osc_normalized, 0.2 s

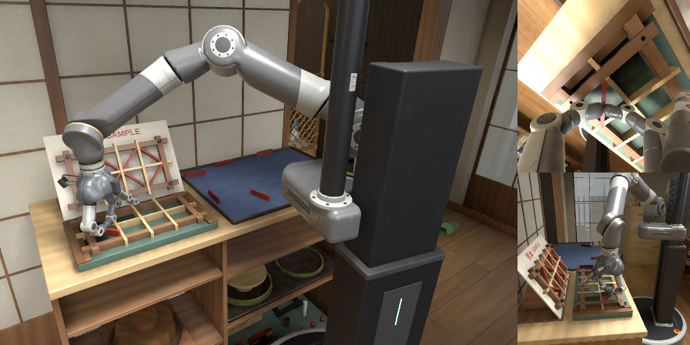R 314 623 861, 0 -3 -100, 84 -54 2, 0, tips 0 -13 158, 30 122 159, 0 10 160, -30 126 156. Base. Camera -650 575 1432, 84 -36 -41, -38 -93 3

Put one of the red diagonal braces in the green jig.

[-0.008, -0.009, -0.026, 0.015, -0.012, 0.000, 1.00, 0.000, 0.000, 0.000, 0.000, 0.000, 0.000, 0.000, 0.000, 0.000, 0.000, 0.000, 0.000, 0.000, 0.000, 0.000]
